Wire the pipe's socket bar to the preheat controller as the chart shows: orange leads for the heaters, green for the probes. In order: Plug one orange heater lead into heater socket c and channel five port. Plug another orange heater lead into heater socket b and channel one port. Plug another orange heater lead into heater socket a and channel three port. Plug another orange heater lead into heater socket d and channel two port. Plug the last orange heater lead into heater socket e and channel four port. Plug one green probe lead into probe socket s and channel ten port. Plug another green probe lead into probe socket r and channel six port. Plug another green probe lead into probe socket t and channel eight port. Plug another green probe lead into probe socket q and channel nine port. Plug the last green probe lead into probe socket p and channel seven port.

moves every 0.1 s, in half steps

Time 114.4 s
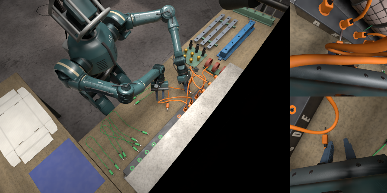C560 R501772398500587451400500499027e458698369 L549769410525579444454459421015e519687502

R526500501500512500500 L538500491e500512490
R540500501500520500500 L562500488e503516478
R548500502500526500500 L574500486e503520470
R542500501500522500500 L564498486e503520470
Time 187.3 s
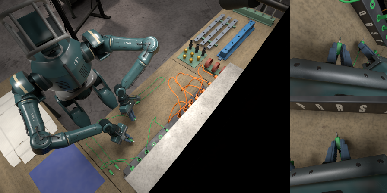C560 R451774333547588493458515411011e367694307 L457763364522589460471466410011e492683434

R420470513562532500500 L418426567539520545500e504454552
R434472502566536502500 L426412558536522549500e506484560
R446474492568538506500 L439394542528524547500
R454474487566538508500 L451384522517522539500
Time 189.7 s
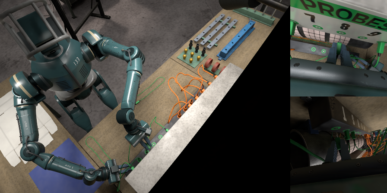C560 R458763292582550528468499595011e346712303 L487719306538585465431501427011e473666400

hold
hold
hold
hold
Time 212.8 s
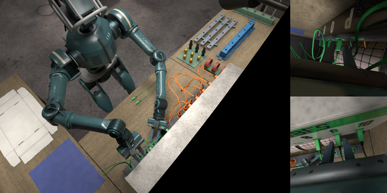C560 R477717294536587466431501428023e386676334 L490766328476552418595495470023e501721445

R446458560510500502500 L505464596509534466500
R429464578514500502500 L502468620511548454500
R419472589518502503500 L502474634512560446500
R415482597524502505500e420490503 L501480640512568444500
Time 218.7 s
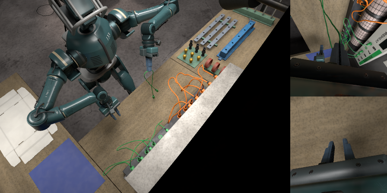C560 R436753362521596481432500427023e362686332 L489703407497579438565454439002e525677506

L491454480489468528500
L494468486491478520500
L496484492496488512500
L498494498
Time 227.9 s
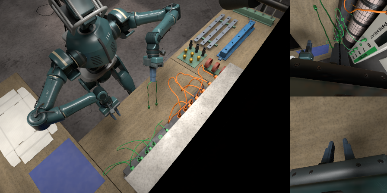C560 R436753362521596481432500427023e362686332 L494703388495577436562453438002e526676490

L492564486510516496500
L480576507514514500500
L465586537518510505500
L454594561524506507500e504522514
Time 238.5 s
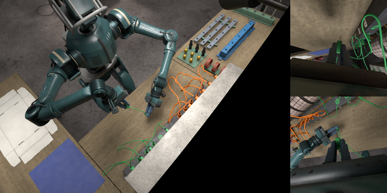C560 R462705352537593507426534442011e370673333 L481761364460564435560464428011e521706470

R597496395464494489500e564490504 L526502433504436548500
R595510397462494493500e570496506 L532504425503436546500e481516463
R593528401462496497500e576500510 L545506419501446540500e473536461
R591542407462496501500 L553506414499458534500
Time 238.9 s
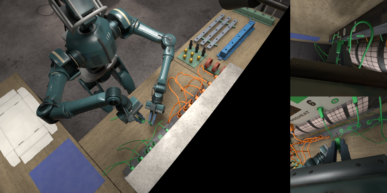C560 R481706332542590486430522432011e384671334 L488761349472554421592490461011e518709463

R577554422466496505500 L557506424497474520500
R558558442470498509500 L552504440498488508500
R537554461478500509500 L539502459
R521542479486500508500 L525502475
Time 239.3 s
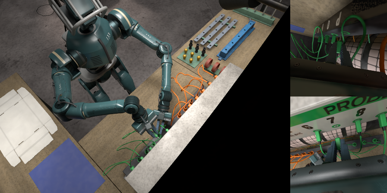C560 R494717319538587469431504428011e398674338 L498762336477551417596499473011e511717455

R508526490 L512500486
hold
L502498500
L500498500
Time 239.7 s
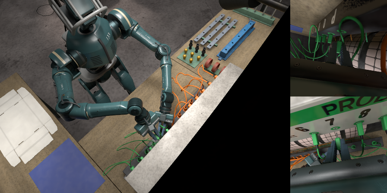C560 R495720318537587466431501428011e400675338 L500762334477551417596498473011e509718453

hold
hold
hold
hold
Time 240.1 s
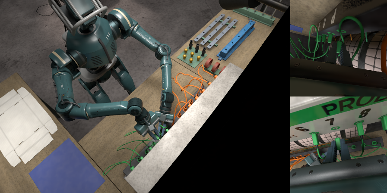C560 R495720318537587466431501428011e400675338 L500762334477551417596498473011e509718453

hold
hold
hold
R504500496498500502500 L500506500500500502500
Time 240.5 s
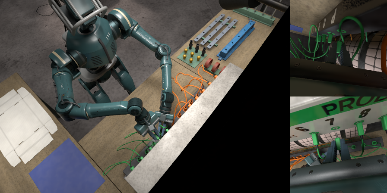C560 R495720318537587466431501428011e400675338 L500762334477551417596498473011e509718453

R510502492 L498512500
R512502490 L498516500
R512502490 L500516500
R512500486 L500520500
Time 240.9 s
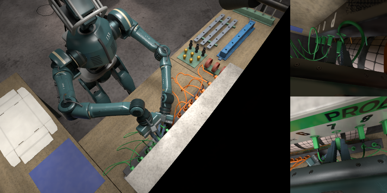C560 R497721316536587466431500428011e403676339 L500765334477551417596499473011e508720453

R519500485 L500524500
R525500477498500498500 L500532500502500500500
R533500467496498496500 L500546500506500500500
R531500471 L500554500508500500500
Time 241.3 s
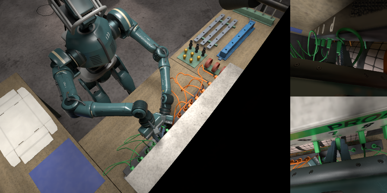C560 R499720314534588466431499428011e407676342 L500767334478550416596498473011e506722452

L498558500510502500500
R527502473 L498558500512502500500
hold
hold
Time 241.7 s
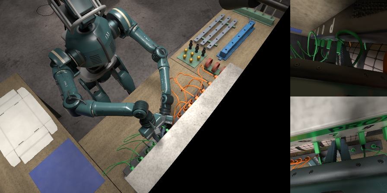C560 R500720314534588467431499427011e408677342 L500767334478549416596498473011e505723452

R525502477 L500554500
R519502485 L500538500508500500500
R510502492496500494500 L500522500506500500500
R506502496 L500512500
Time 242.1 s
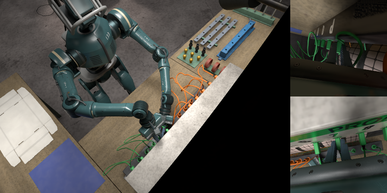C560 R500721314535587466431499428011e407676341 L500768334477550416596499473011e506723452

R502502498 L500506498504502500500
R502502500500498498500 L500502498
R500500502 L500500498500500500500
L500498500
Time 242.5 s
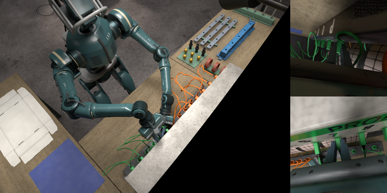C560 R500721314536587465431499427011e405676340 L500768334477551417596499473011e507722452

hold
hold
R502500500 L500518500502500500500
R504500498 L500536500506500500500
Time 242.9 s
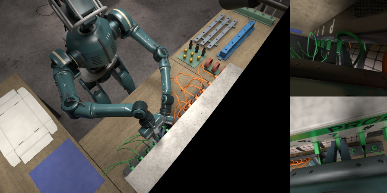C560 R500721314536587465431499427011e405676341 L500768334477551417596499473011e506722452

L500552500508500498500
L500564502
L500566502510500496500
hold
hold
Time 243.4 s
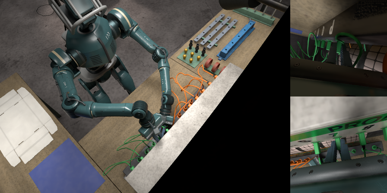C560 R500721314536587465431499427011e406677341 L500768334477550417596499473011e505723452

L500530502506500498500
L500502500502500500500
L498496500
hold
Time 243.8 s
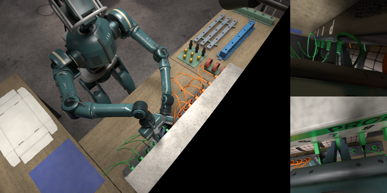C560 R500721314536587466431500427011e405676341 L500768334477551417596499473011e506722452

hold
hold
R504502496 L498502500
R506502496500500498512 L500506500500500500512
L500508500
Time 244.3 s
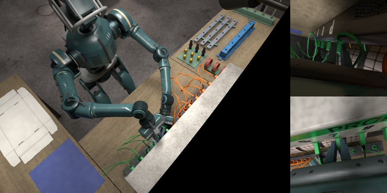C560 R500721314536587466431500427011e406676341 L500768334477551417596499473014e506722452

hold
hold
R498498500 L502500504
R490488506 L504488514500502498500
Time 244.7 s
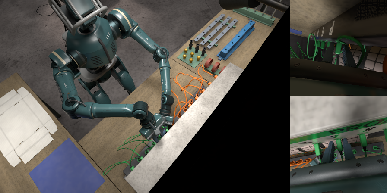C560 R501721313536587466431500427023e406676341 L500769334477551417596499473023e506722452

R481478517 L503474530500506494500
R465464537504500500500 L500462558505518480500
R448460552508500500500 L491462584509532466500
R430462568514502502500 L485458600510548452500
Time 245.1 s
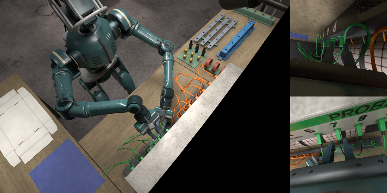C560 R494714320536588468431502427023e399673338 L500763345475557422591488461023e515714461

R419472579518502505500 L479460605510558446500
R415480585522502505500 L477460603510564442500
R413488589524502505500 L477462603510568442500
R411494589526504507500e436494490 L477464601508570444500e523438541
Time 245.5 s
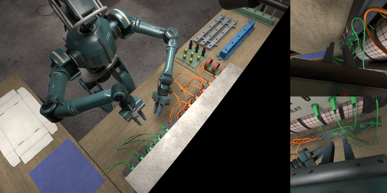C560 R477709337534592480430510429023e385671335 L495754366470573439556462427023e523702473

R413498589530504507500e440494494 L479464599508570446500
R413500591532504509500 L479462599508570446500
R413508593534504511500 L481462599510570446500
R413520593530504511500 L487460602512570444500
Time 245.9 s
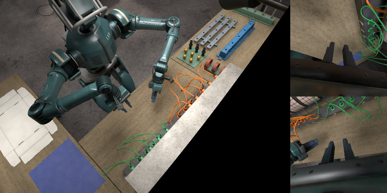C560 R460709353529596496428519434023e373671333 L491747384474586455506455411023e526690481

R421534587522502511500 L491460602512566442500
R437556576500498508500 L495458604514560438500
R458574561480494503500 L499456602514554436500
R479580539464492501500e532500499 L505458590512542440500
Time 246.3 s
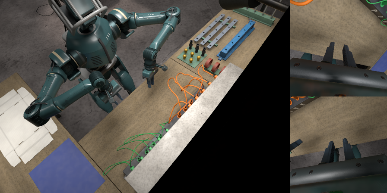C560 R445719370523597499427517434023e368674333 L489737408500596472447476419023e527678488

R493572520460490499500 L510466572510528446500
R504552508466492497500 L510474550507516458500
R504534504476494497500 L507484532505510472500e494470498
R504516500 L503492516502504486500
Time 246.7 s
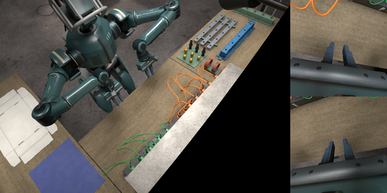C560 R444731373526594478431502428023e377674333 L490732419525594475432499427023e525670489

R502506500496498500500
hold
L500500500
hold
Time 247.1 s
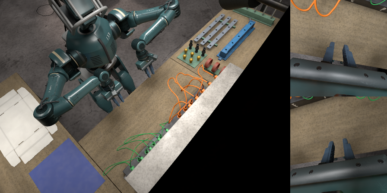C560 R445732373526593476431501427023e377675333 L491731420527593476431500427023e525670489

hold
hold
hold
hold
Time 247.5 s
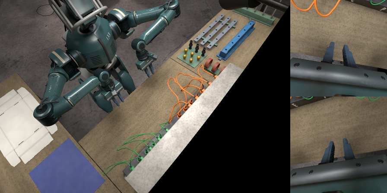C560 R445732373526594476431501427023e377675333 L491731420527593476431500427023e525670489

hold
hold
hold
hold
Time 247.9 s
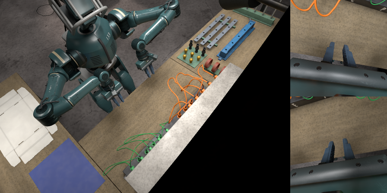C560 R445732373526594476431501427023e377675333 L491731420527593476431500427023e525670489

done
